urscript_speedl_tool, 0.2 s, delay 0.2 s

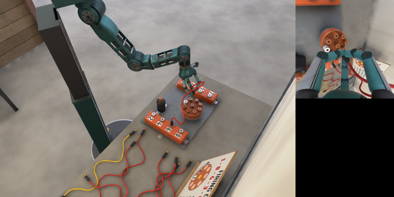R 183 977 853, 31 82 -48, 18 -54 -82, 10, tips 0 -10 151, 6 4 147, -19 11 155. Base. Camera 1180, -6 77 64, 100 8 0

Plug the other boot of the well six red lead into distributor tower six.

speedl(in_tool([0.017, 0.048, 0.057, -0.07, -0.20, -0.27]), a=5)
rq_move(255)
set_thumb([0.000, 0.000, 0.000])
set_index([0.000, 0.000, 0.000])
set_middle([0.000, 0.000, 0.000])
set_base([0.000, 0.000, 0.00])
